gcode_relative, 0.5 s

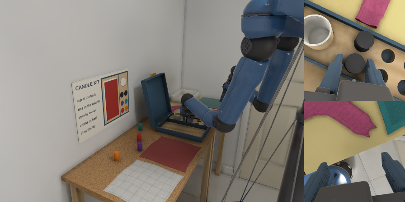R 427 -418 133, 26 0 -97, 0 -100 0, 94. L 532 -98 50, 27 -54 -80, -88 -47 2, 41. Base. Camera -150 1036 626, 63 -71 -33, -75 -66 0

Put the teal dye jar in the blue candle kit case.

T2 G91 G1 X-1.7 Y56.2 Z33.8 A0.7 B-0.1 C0.5 S41.3
